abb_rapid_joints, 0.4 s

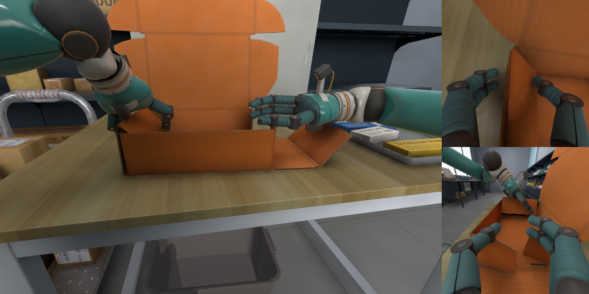R joints 60 50 -22 73 139 -73 -6, 563 -128 88, -1 100 -6, 99 1 12, 43, tips 0 -33 146, 12 29 146, -12 26 146. L joints 78 50 -49 112 28 -79 163, 626 106 50, 70 -10 -71, -1 -99 13, 57, tips 0 38 145, 12 -36 146, -12 -36 146. Torso joints 337. Base. Head -6 22. Camera 181 -10 175, 92 -10 -37, -10 -99 0
T_ROB_R: MoveAbsJ [60.0,49.8,-22.2,73.5,139.1,-72.5,-5.6], vmax, fine, tool0;
T_ROB_R: g_MoveTo 43.3;
T_ROB_R: Set_thumb [0.0,-32.9,145.7];
T_ROB_R: Set_index [11.5,28.8,146.4];
T_ROB_R: Set_middle [-11.5,26.1,146.3];
T_ROB_L: MoveAbsJ [78.3,49.7,-48.5,111.7,28.0,-79.4,162.6], vmax, fine, tool0;
T_ROB_L: g_MoveTo 56.9;
T_ROB_L: Set_thumb [0.0,37.9,145.4];
T_ROB_L: Set_index [11.5,-35.8,146.2];
T_ROB_L: Set_middle [-11.5,-36.4,146.2];
Set_torso [337.1];
Set_base [0.0,0.0,0.0];
Set_head [-5.9,21.9];

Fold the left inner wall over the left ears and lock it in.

T_ROB_R: MoveAbsJ [59.7,49.4,-22.4,72.7,138.7,-72.6,-6.4], vmax, fine, tool0;
T_ROB_R: g_MoveTo 47.2;
T_ROB_R: Set_thumb [0.0,-34.6,145.9];
T_ROB_R: Set_index [11.5,29.8,146.4];
T_ROB_R: Set_middle [-11.5,29.5,146.9];
T_ROB_L: MoveAbsJ [77.7,47.0,-49.1,110.5,22.2,-83.1,159.5], vmax, fine, tool0;
T_ROB_L: g_MoveTo 55.4;
T_ROB_L: Set_thumb [0.0,36.9,145.4];
T_ROB_L: Set_index [11.5,-36.1,146.3];
T_ROB_L: Set_middle [-11.5,-36.0,146.2];
Set_base [0.0,0.1,0.0];
